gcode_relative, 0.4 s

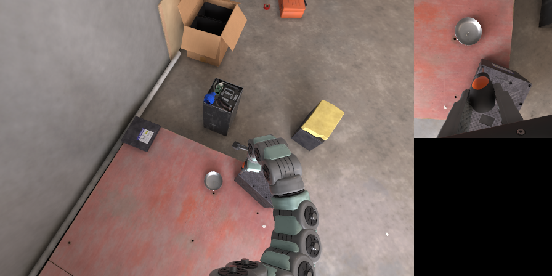R 388 -284 405, 0 0 -100, 82 -57 0, 34. Base. Head -26 69. Camera 270 -24 1287, 33 -16 -93, -43 -90 0

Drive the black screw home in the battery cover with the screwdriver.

G91 G1 X1.2 Y0.1 Z-1.2 A-0.2 B0.1 C44.4 S24.6
